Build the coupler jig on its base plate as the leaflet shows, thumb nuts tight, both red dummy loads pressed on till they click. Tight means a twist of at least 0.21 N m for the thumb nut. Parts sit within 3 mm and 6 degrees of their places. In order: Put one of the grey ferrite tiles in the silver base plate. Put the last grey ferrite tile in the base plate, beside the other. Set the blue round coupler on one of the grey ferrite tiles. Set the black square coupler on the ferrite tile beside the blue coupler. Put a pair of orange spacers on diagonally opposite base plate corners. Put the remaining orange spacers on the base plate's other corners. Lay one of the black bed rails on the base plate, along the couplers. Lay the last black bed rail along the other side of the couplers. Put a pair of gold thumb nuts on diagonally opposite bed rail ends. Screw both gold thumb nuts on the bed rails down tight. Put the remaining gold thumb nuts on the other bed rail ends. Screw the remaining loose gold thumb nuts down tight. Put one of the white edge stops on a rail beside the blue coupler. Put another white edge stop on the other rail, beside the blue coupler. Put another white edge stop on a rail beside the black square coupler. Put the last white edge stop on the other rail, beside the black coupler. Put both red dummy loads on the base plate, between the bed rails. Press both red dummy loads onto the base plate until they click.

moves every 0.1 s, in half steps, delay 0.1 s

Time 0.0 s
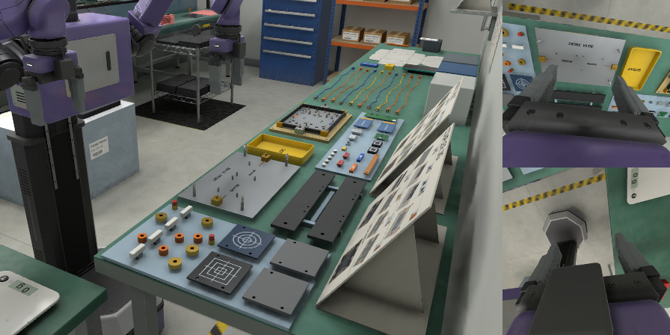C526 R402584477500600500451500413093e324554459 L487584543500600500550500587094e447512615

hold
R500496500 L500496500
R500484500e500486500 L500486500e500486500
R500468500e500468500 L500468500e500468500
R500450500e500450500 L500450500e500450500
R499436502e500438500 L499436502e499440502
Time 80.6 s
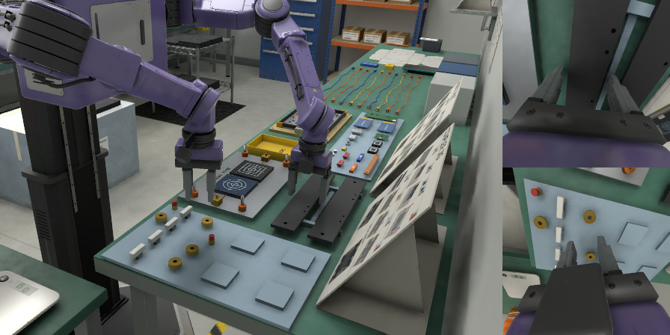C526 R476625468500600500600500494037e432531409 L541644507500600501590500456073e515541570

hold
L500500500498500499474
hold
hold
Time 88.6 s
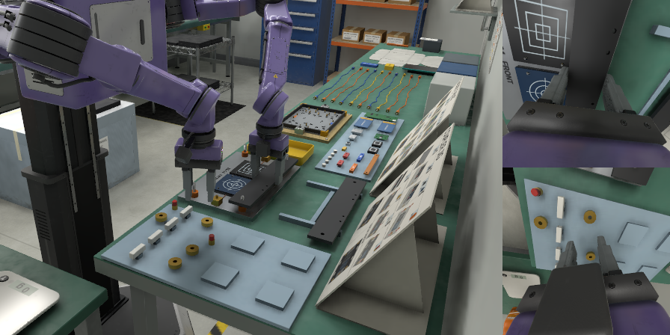C526 R476625468500600500600500494037e432531409 L516640523501600503590500456058e515530585

hold
L499502502503502499500
hold
L499504502
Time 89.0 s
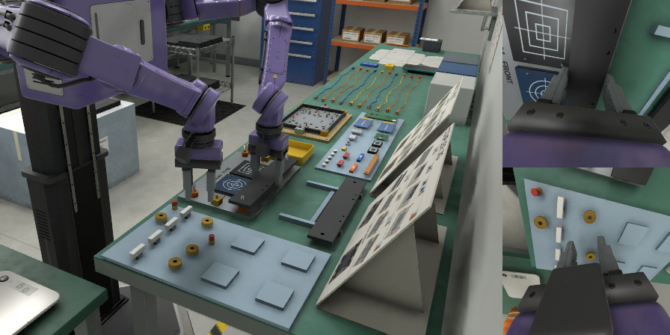C526 R476625468500600500600500494037e432531409 L516640523502600503590500456058e515530585

L502502501500500500500
L502502501
hold
hold
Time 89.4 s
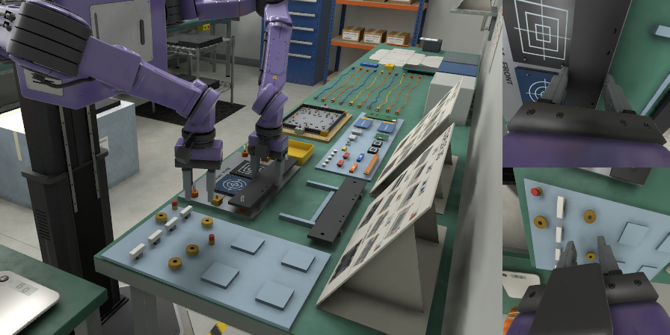C526 R476625468501600500600499494037e432531409 L516641523502600504590500456058e515530584

hold
hold
L502502501
hold
hold
hold
L500498500500500500500
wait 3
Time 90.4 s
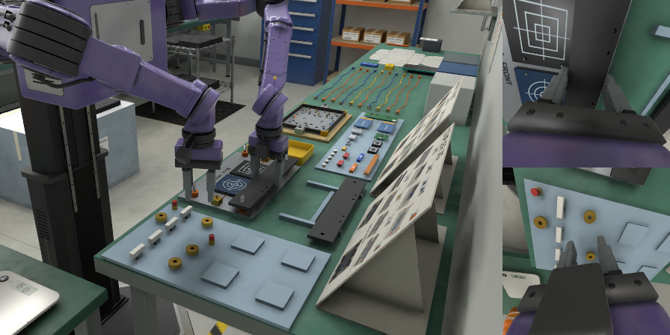C526 R476625468500600500600500494037e432531409 L516641523502600505590500456058e515530583

L500500500500500500510
L500500500500500500508
hold
hold
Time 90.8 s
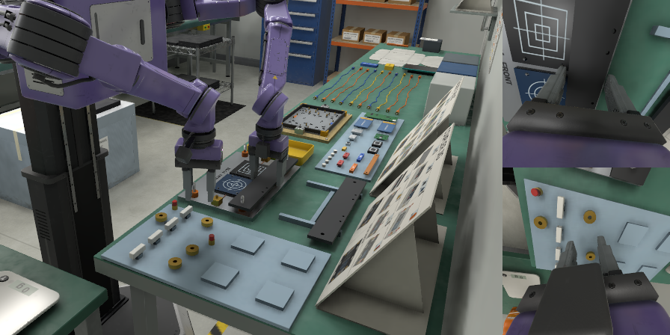C526 R476625468500600500600500494037e432531409 L516641523502600504590500456066e515530583

L500498500
L500494500
L506486499497500501500
L518476491
L539470478497500501508
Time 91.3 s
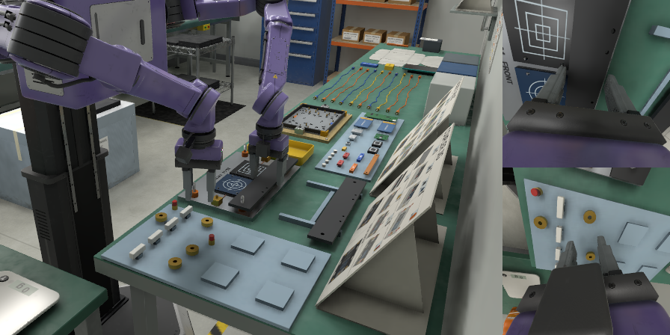C526 R476625468500600500600500494037e432531409 L516640523502600504590500456066e514529584

L567468463
L588474449e503510471
L608482438499500502500e505526457
L620488432e505538447
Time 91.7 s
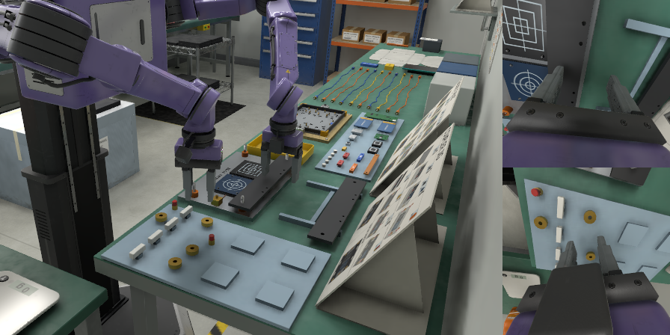C526 R476625468500600500600500494037e432531409 L528635516501600503590500456074e515530580

L625490431496500502500e504544435
L625492431e499548427
Re500498500 L621494430496500499500e494554421
L612498436
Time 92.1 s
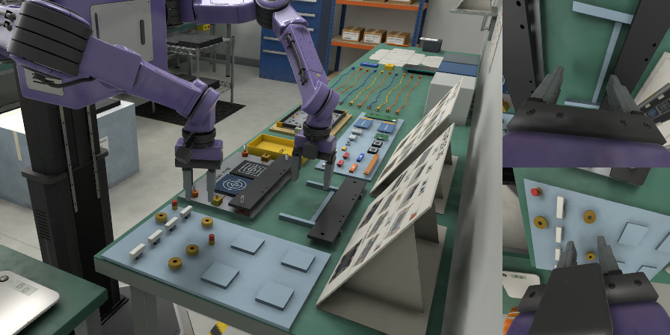C526 R476625468500600500600500494037e432531409 L548634505500600502590501456074e515537569

L592504447497500498500
L569508460497500498500
L541512475
L522512489
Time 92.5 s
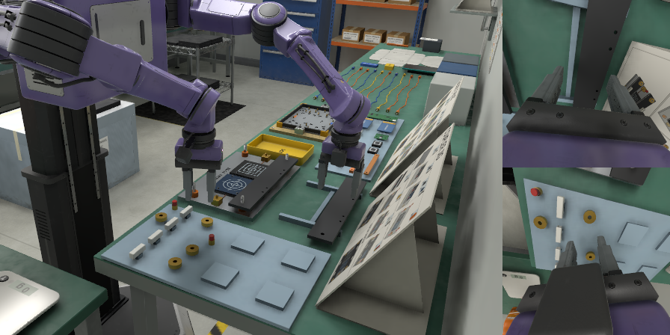C526 R476625468500600500600500494037e432531409 L559635498500600501590501456074e513544560

hold
hold
hold
hold
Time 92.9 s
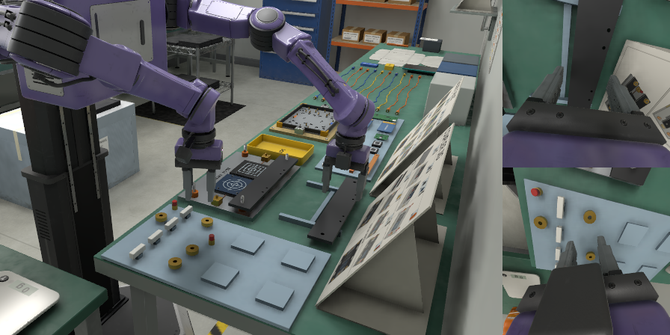C526 R476625468500600500600500494037e432531409 L561636497500600500590500456074e512547556

L500500500
hold
L500510500
L501522498
L499538497
L499546497
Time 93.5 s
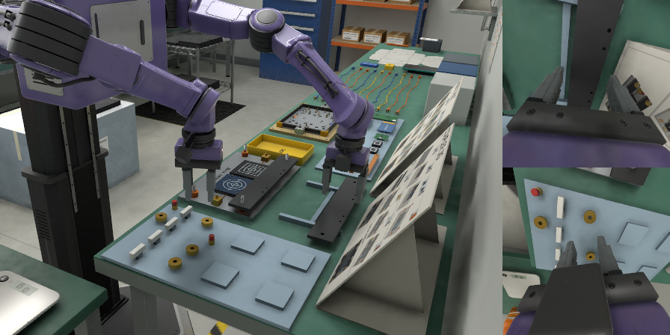C526 R476625468500600500600500494037e432531409 L561638497500600500590500456074e511549555

L498542499
L500534500
L500520500
hold
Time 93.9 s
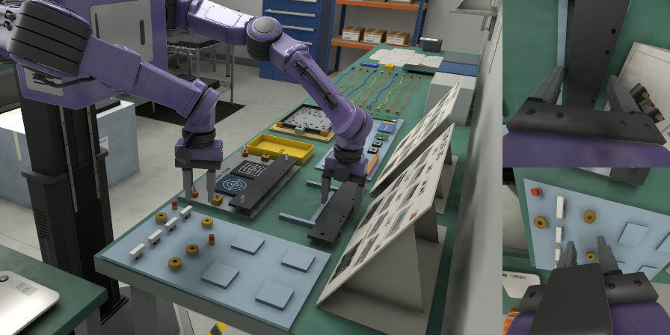C526 R476625468500600500600500494037e432531409 L561644497500600500590500456074e510553553

hold
L500502500500500500473
L500500500
hold
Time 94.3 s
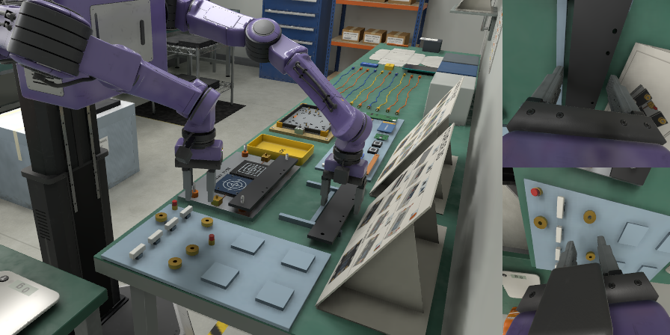C526 R476625468500600500600500494037e432531409 L561645497500600500590500456057e509554552

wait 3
L500492500
L500480500
L499460502
L496442502500504500500
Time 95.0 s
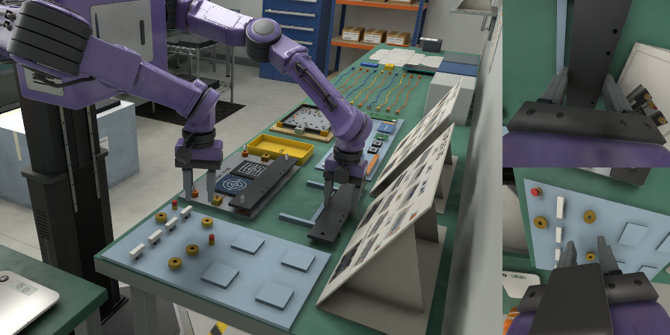C526 R476625468500600500600500494037e432531409 L561644497500600500590500456058e510552553

L487434508500516500500e520448541
L474436513499530502500e521448554
L457452524499550502500e521452568
L442468531501564503500e517458570
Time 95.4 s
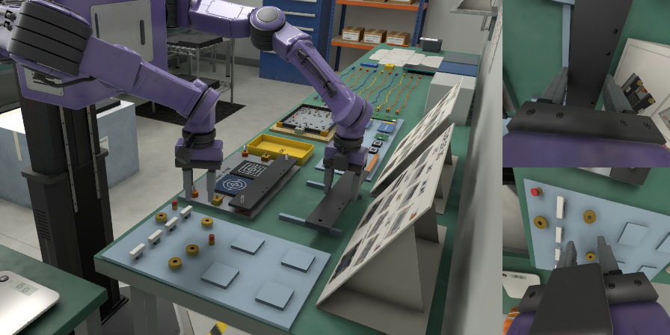C526 R476625468500600500600500494037e432530409 L559634498501600500585499448058e513544561

L432484536502578501500e513466572
L425492538502584501500e511478573
L422496539500588500500
L421496540499588502500
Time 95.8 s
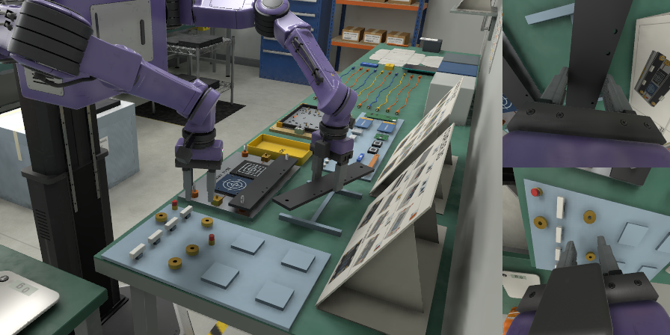C526 R476625468500600500600500494037e432531409 L549632504501600500558500418058e515539572

L423496542499590502500
L423498542502590501500
L423498542502590501500e496494558
L422498539502588501500e495500557
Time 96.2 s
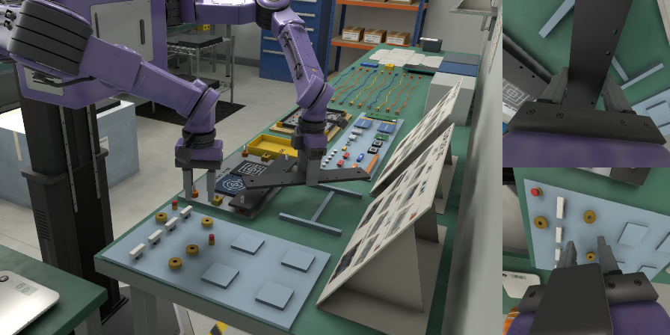C526 R476625468500600500600500494037e432531409 L537631510501600500512500401058e515537582

L422498539502588501500e493502556
L422498539500588500500e493504553
L423498542500588500500e490504554
L423496542500588500500
